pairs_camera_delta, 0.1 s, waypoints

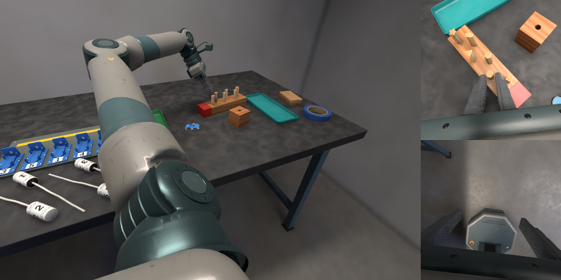R 418 152 272, 0 80 60, 31 57 -76, 128. L 15 -195 862, 47 72 51, -3 60 -80, 20. Camera 1272, 0 -80 -60

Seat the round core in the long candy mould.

R: position x=+0 y=+0 z=-1 rotation rx=+0.1 ry=+0.0 rz=+0.0 | L: position x=-10 y=-36 z=-27 rotation rx=+0.0 ry=-0.2 rz=+0.5
